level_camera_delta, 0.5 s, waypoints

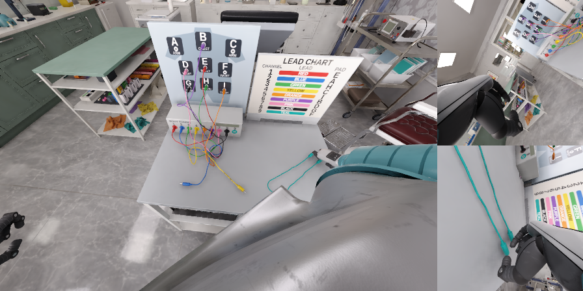R 488 580 359, 44 85 29, -56 0 83, 13, tips 17 27 106, 18 67 107, 6 44 74. L -488 416 53, -25 83 49, -3 50 -86, 13, tips 18 -27 107, 17 -67 108, 7 -43 74. Base. Head -33 52. Camera 599, 0 79 62, 100 0 0

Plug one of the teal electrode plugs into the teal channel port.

R495523507500500500501t501500500i500500500m500500500 L500500500500500500499t500500500i500500500m500500500 E500500
